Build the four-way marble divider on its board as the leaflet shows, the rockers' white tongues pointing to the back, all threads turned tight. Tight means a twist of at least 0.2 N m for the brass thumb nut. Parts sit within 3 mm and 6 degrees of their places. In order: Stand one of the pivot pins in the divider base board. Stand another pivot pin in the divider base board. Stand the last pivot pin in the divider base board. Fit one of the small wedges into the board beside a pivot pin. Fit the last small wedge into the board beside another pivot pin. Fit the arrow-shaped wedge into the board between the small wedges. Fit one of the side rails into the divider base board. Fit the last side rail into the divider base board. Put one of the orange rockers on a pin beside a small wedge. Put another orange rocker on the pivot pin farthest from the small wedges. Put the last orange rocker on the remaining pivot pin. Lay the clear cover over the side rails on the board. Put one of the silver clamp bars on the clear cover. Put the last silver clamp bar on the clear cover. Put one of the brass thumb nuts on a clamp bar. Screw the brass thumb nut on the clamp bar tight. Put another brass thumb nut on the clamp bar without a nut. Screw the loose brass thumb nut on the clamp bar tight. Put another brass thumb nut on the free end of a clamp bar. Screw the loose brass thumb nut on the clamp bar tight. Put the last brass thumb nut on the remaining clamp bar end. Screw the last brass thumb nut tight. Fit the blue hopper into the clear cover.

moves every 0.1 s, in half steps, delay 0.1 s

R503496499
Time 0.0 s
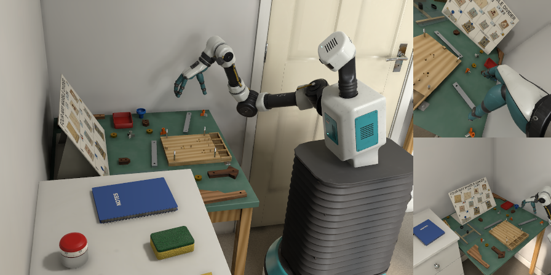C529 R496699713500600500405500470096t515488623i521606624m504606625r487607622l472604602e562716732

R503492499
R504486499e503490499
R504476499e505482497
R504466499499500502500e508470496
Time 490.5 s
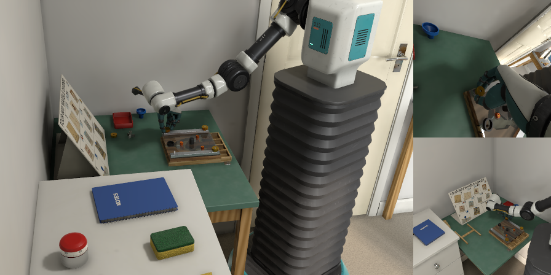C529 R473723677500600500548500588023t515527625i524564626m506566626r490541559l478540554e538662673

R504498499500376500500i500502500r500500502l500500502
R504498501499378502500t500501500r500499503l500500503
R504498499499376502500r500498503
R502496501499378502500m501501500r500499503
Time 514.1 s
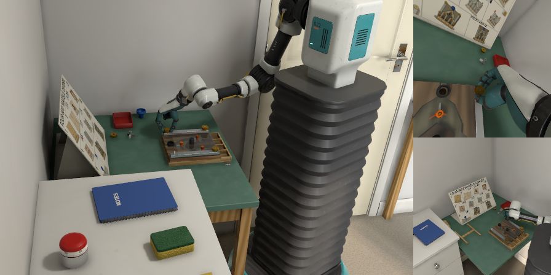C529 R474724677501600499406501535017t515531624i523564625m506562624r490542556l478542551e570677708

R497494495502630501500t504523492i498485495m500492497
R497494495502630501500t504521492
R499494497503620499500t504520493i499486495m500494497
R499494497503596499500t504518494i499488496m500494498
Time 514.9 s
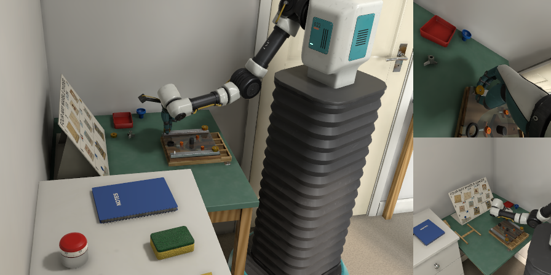C529 R473724677500600500505500600018t514530624i524564625m506563625r490543556l478542551e548670677

R500494500t506515496
Rt504511497i498492498m500496499
R500494500500490500500t501504499i500497499m500499499
R498492499500474500500t500499500i500501500m500501500
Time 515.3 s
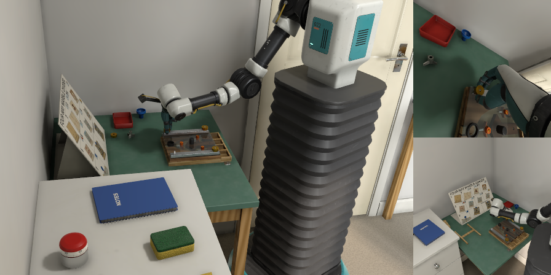C529 R474724677501600500505500600018t514530624i524564626m506563625r490543556l478542551e548670677

R501494498499438502500t500497500i500503500m500503500
R501494498499402502500t500496500i500504500m500504500
R504496499500382500500m500503500
R502496501501376503500i500502500m500502500
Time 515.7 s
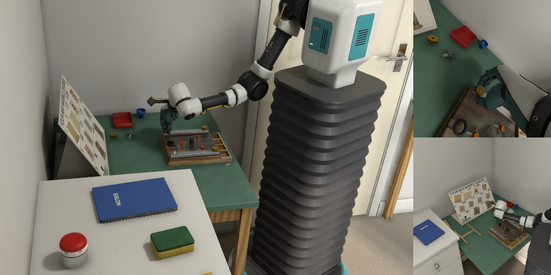C529 R473723677501600500458501591026t514526624i524568626m506567625r490543556l478542551e556675683

R502498501499378502500r500499502l500499501
R503498499499376502500r500497503l501498505
R503498497500376500500t501500500m500501500r500498506l500499503
R504498495500384500500r500499504l501498504
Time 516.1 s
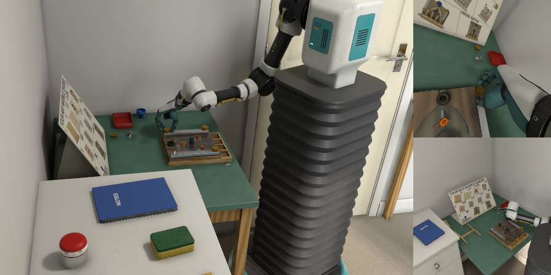C529 R473723677500600501404500528028t514525624i524569626m506568625r490541558l479540554e569677703

R501496496497424501500l501498503
R501496498497468501500r500500502
R501498498498494499500r500500502l500500502
Rr500500502
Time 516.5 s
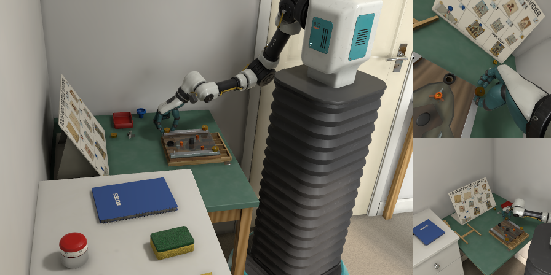C529 R473723676499600500401499484029t515525624i524569626m506569625r490540563l479538557e569673718

Rr500500502l500500501
Rt500504500i500494499m500496500r500500503l500500502
R500502500r500500502
Rt500504500i500495500m500496500
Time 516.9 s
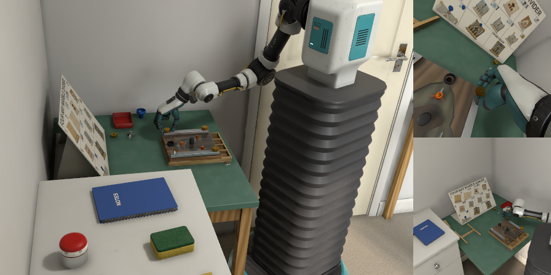C529 R473723676500600500401500484024t515527624i524566625m506567625r490540566l479539559e569673718

Rt500499500i500496500m500501500
R503498499t501508498i499498499m500497499l500500499
Rt503525491i498490496m499489495r500500498l501500498
Rt504532488i497487495m499485494r500500497l501500497
R501498498500502500500t503529488i498486495r500500497
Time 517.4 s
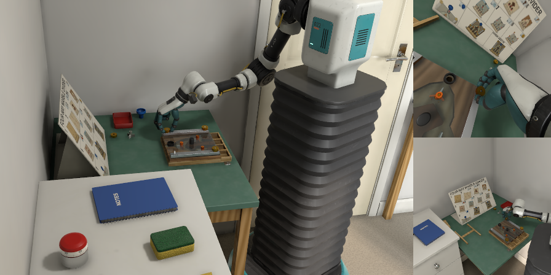C529 R473724677500600500401500484019t515530624i524563625m506565625r490540566l479539559e569673718

R501498498500508500500t504532486i498484494m500484493r500500497l501500497
R498498499500514500500t505535483i497482493m500482492r500500497
R498498499500522500500t506539480i496481492m500480491r500500497l501501498
R498498499500532500500i496481492r500500497l500500498
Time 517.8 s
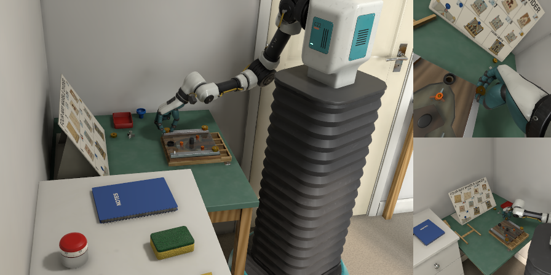C529 R474724677500600500401500489017t515532623i524562624m506564624r490540562l479539556e569674717

R498498499502542501500l500500498
R498498499502548501500r500501497l500500498
R500498500500548500500
R500498500500548500500
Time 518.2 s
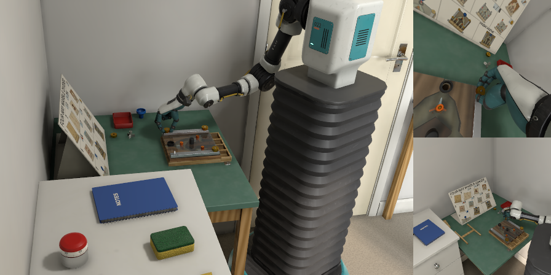C529 R473724676500600500401500515017t515531624i524562624m506564625r491540558l479539553e570676710

R500498500502538501500r499501499l500501499
hold
hold
R499498502500502500500m499480490r500501499l500501499
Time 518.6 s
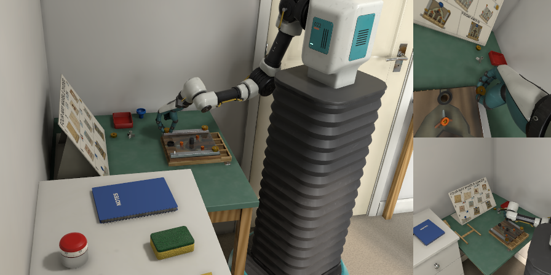C529 R473724676500600500408499538017t513532624i524562624m506565625r490541557l479540552e569678702

hold
hold
R499498502501520498500
R499498502501542498500
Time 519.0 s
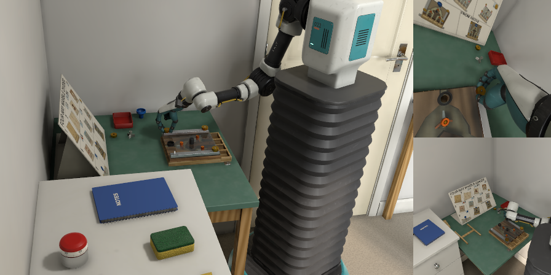C529 R473724676500600500408500539017t513531624i524562624m507564625r490542556l478541551e569678702

R499498502500556500500
R501498503502554501500
R501498503502536501500t510539479r500501500l500501500
hold
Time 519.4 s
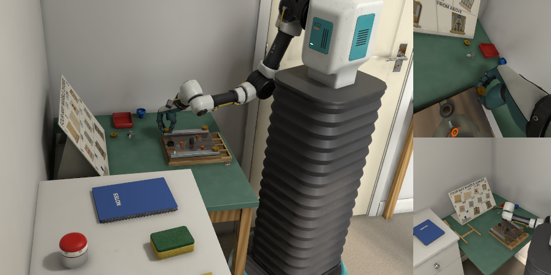C529 R473724676500600499424500566017t511531623i524561624m507565625r490542556l478541551e566678694

hold
Rt513540479m498479490
hold
R503498503501512498500
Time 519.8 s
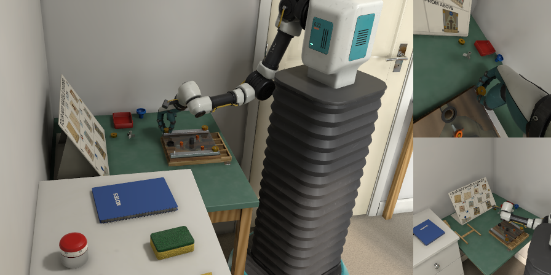C529 R473724676499600500429500570017t510531623i524561624m507565625r490543556l478542551e565678692

R503498505501532498500
R503498505500538500500t513540479
R505498504502524501500
hold
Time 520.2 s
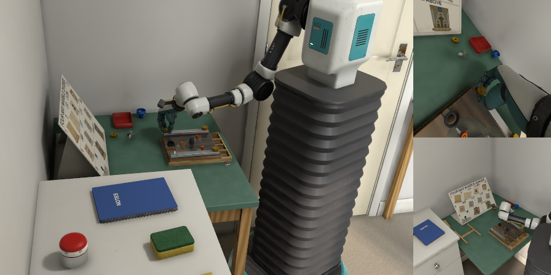C529 R473724676500600500440500580016t511531623i524561624m505565625r490543556l478542551e562677689

hold
R506496506501502498500t504538479i497480491m500475488
hold
R507496504t500537480i496482493
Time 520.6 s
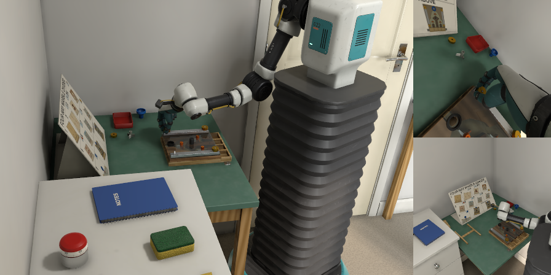C529 R472724676499600500443499582011t522535623i524558624m504564624r490543556l478542551e562677688

Rt500530486i496489495m502482491
R508492502t500511497i498497499m502494498
R508484501t501499500i501502500m501501500
R506478500t501497500i501504500m501503500
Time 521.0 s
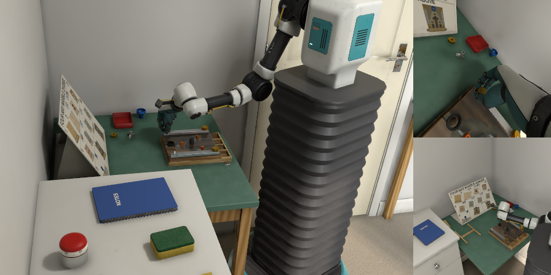C529 R472724676500600500444500583011t522534624i525556623m502564625r490543556l478542551e561677688

R504472499t500496499i500504499m500504499
R504478499t496492500i500507500m502507500r500499502l501498502
R501488498t495494501i499508502m502503501r500498506l500499503
Rt495496501i498506502m503500501r500499504l501498505
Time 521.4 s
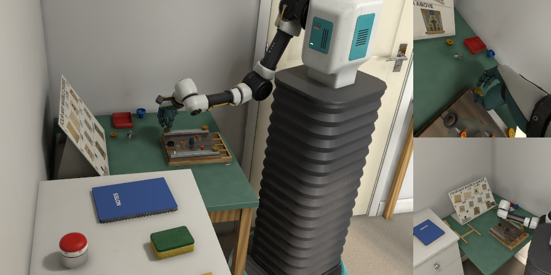C529 R473720676500600500444500583024t520528623i526563623m504570625r490542557l478541552e561677688

Rt496498501i498503501r500499503l500499503
Rr500500502l501498503
R503496499i500501500l501499503
Rr500500502
Rr500500502l500500502
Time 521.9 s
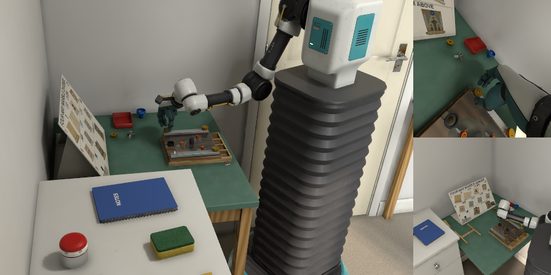C529 R473720676500600500444500583029t515524624i524568625m506568626r490541563l479539558e561676688

Rm500501500r500500502
R502498501r500500502l500500501
hold
R500498500r500499501
hold
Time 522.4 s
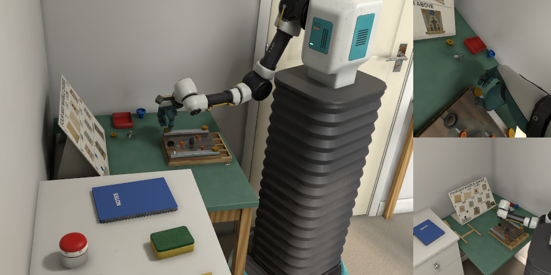C529 R473720676500600500444500583029t515524624i524568625m506569626r490541565l479539559e561677688

hold
hold
R503498503500490500500
R504500506500476500500
R505500504500446500500
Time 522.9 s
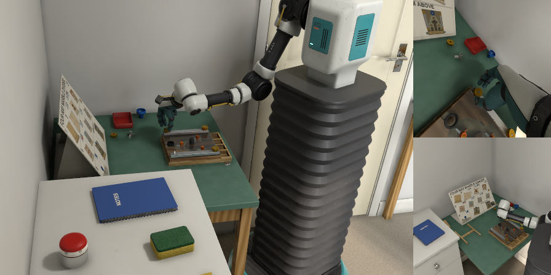C529 R473720676500600500442500582029t515524624i524568625m506569626r490540566l479539559e561677689

R504498501500418500500
R504496501500402500500
R502496501497398501500
R503496499497398501500
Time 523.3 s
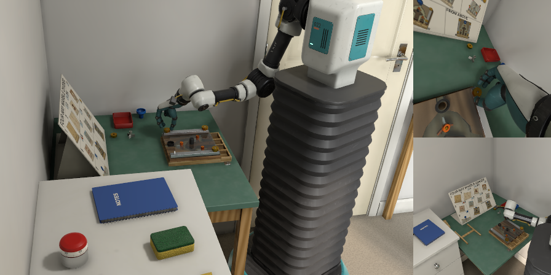C529 R473720677501600501411500545029t515524624i524568625m506569626r490540566l479539559e567677701

R501498496497404501500
R502504494500438500500
R502512494500474500500
R502516494
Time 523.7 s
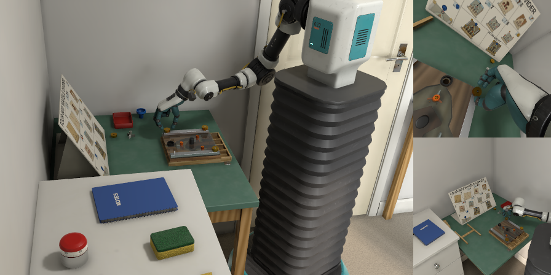C529 R473721677500600501401500486029t515524624i524568625m506569626r490540566l479539559e568672719

R501512496
R501506498
hold
hold
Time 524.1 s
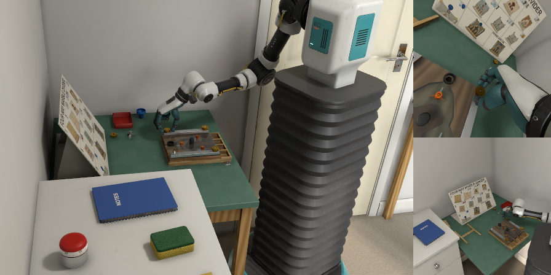C529 R473724677500600501401500484029t515524624i524568625m506569626r490540566l479539559e569673718

hold
Rt500505500i500496501m500494500
hold
Rt500505500i499495500m500494500
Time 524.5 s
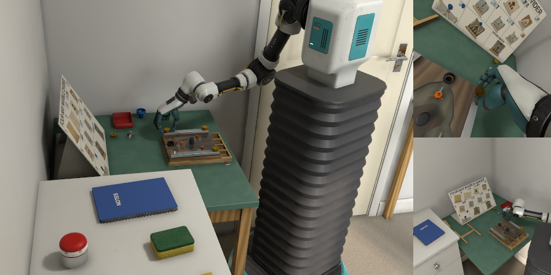C529 R473724677500600500401500484028t515525624i524568625m506568626r490540566l479539559e569673718

Rt500505500i499493500m500499500
Rt500500499i500493499m500500499
Rt501516495i499491497m500490496r500500499l500501499
Rt503529488i498486494m499484493r500500497l501500498
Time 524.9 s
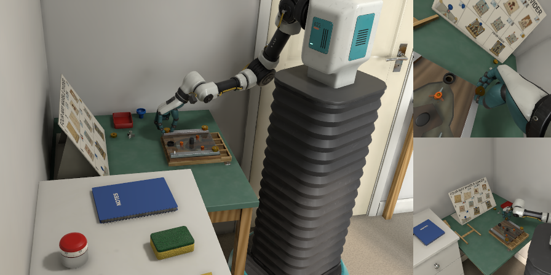C529 R473724677500600500401500484021t515528625i524563626m506566626r490540566l479539559e569673718

Rt504534485i497484493m499482492l501500497
Rt503531487i497486494m499484493r500500497l501500497
Ri496486494r500500497
Rr500500497l500500498
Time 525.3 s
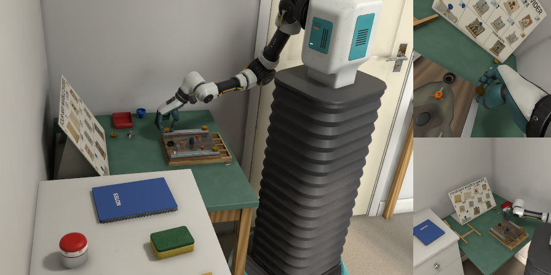C529 R473724677500600500401500484016t515531624i525561625m505563625r490540563l479539556e569673718

Ri497485494r500500497l500500498
Rt505534485i497482493m501482492r500500497l500500498
R500496500500502500500t505538481i497480492m501480490l500501498
R500496500500504500500t505537482i497481492m500481491r500501498l500501498
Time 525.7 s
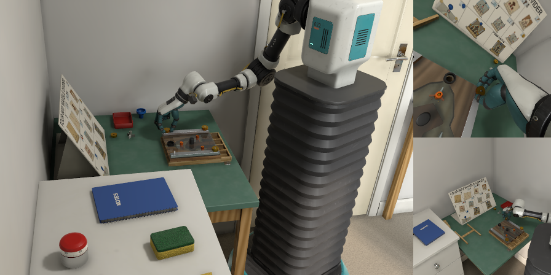C529 R473724677500600500401500484016t515531624i523562625m505563625r491540559l479539554e569673718

R501496498500510500500t503530487i498485494m499484493
R501496498500518500500m498484493l500501499
R501496498500528500500t505534484i497483493m499482491r499501499
R500496500500536500500t505531487i497486495m499484493l500501499
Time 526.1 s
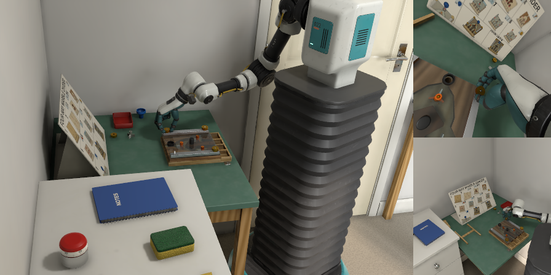C529 R473724677500600500400500491017t514531624i525561625m507563625r491540557l479540552e569674717

R500496500500544500500t506532486i496485494m499483492r499501499l500501499
R499496502502548501500t508536483i495483493m499481491r500502499
R499496502502550501500t510540480i495481492m499478489
R501496504502546501500t513541478i496480491m499477488
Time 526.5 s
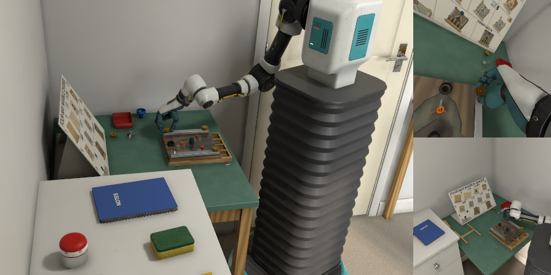C529 R473724676500600500402500518016t510531623i525560625m506564625r490542556l478542551e570676709

R502496507500530500500t515542478
Rt516542477
R502496501
hold
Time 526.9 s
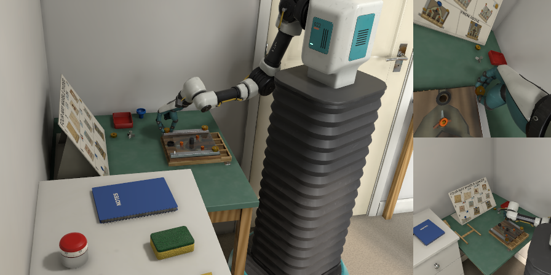C529 R473724677500600499408500539014t509532623i528559625m507563625r490543556l478542551e569677703

R500496500t517542477i492480490
R500496500502512501500
R499496497500532500500
R499496497500538500500t518542476i491480490
hold
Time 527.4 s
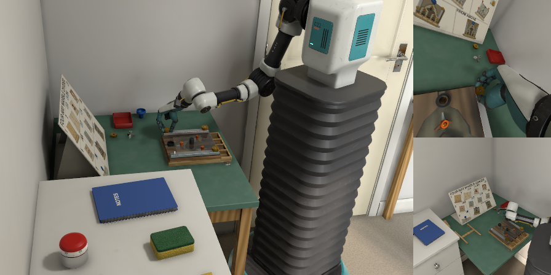C529 R473724677500600500411500546014t509532623i529558624m507563625r490543556l478542551e568678701

Rt521543476i494479491
Rt522544475i501478491m498479489
hold
Rt516536485i500483494m498485493
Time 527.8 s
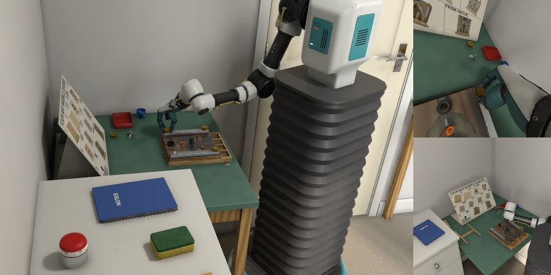C529 R473724677500600500416500555017t510530624i520562625m507562625r490543556l478542551e567678698

R500496494500494500500t503513497i496493498m496493497
R499494496500480500500t496499500i495501500m498501500
R501494498500452500500t498497500i497503500m499503500
R503496499500428500500t499495499i498505500m499505500
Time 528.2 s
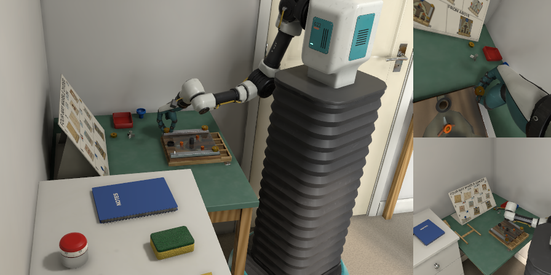C529 R473724677500600500413500550019t510529624i521563625m507563625r490543556l478542551e568678700

R503496499500414500500t502494500i500508500m499507500r500498504l500498504
R503496497500418500500t504496500i501503500m500504500r500499504l500499503
R503496497500446500500t504499501i503500500r500498507l501498505
R501498496500476500500t503501500
